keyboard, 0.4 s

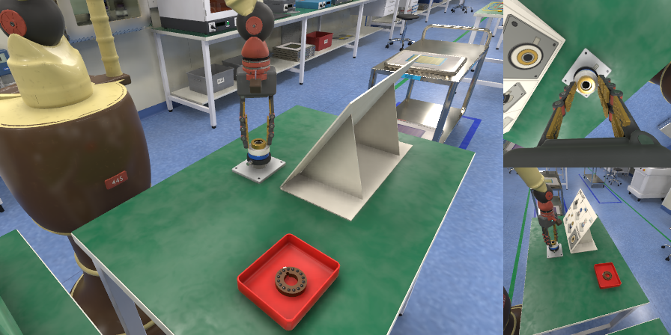R 4 389 737, 0 100 0, -100 0 -1, 47. Camera 486, -2 55 84, 100 3 0

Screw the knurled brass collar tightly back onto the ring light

> q1 x20
